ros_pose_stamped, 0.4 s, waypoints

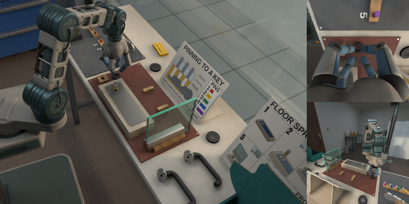R 526 119 56, 0 0 -100, 79 -62 0, 31, tips 0 -25 158, 25 0 157, 0 25 157, -25 0 158. Base. Camera 192 -873 984, 32 59 -74, 91 -41 7
pose: {position: {x: 0.5264, y: 0.1189, z: 0.0560}, orientation: {x: 0.900, y: 0.437, z: 0.000, w: 0.002}}
gripper: {position: 0.0308}
thumb: {thumb_x: 0.0000, thumb_y: -0.0251, thumb_z: 0.1576}
index: {index_x: 0.0246, index_y: 0.0000, index_z: 0.1573}
middle: {middle_x: 0.0000, middle_y: 0.0246, middle_z: 0.1573}
ring: {ring_x: -0.0251, ring_y: 0.0000, ring_z: 0.1576}
base: {forward: 0.0000, left: 0.0000, turn_left: 0.000}

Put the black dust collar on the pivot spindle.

pose: {position: {x: 0.5264, y: 0.1189, z: 0.0220}, orientation: {x: 0.901, y: 0.433, z: 0.000, w: 0.002}}
gripper: {position: 0.0304}
thumb: {thumb_x: 0.0000, thumb_y: -0.0254, thumb_z: 0.1577}
index: {index_x: 0.0249, index_y: 0.0000, index_z: 0.1574}
middle: {middle_x: 0.0000, middle_y: 0.0251, middle_z: 0.1575}
ring: {ring_x: -0.0257, ring_y: 0.0000, ring_z: 0.1574}
base: {forward: 0.0003, left: 0.0000, turn_left: 0.000}
